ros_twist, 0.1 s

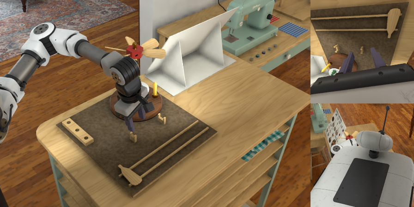R 670 73 152, 14 12 -98, -66 -73 -18, 49. Base. Camera 594 -786 947, 12 76 -64, 99 -14 2

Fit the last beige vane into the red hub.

twist: {linear: {x: -0.081, y: -0.232, z: -0.165}, angular: {x: -0.24, y: 0.33, z: -0.44}}
gripper: {position: 0.049}
cmd_vel: {linear: {x: 0.000, y: 0.000}, angular: {z: 0.00}}
